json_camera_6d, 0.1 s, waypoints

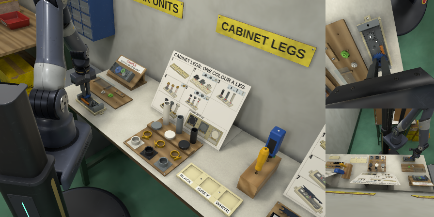R -378 -77 1385, -4 79 61, -70 42 -58, 11. Base. Camera 877, 4 -78 -62
{"arm": {"position": [-0.378, -0.077, 1.385], "rotation": [0.711, 0.453, -0.538, -0.702, 0.416, -0.578], "gripper": 0.011}, "base": [0.000, 0.000, 0.000]}

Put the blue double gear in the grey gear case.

{"arm": {"position": [-0.378, -0.069, 1.391], "rotation": [0.716, 0.451, -0.534, -0.697, 0.416, -0.584], "gripper": 0.000}, "base": [0.000, 0.000, 0.000]}
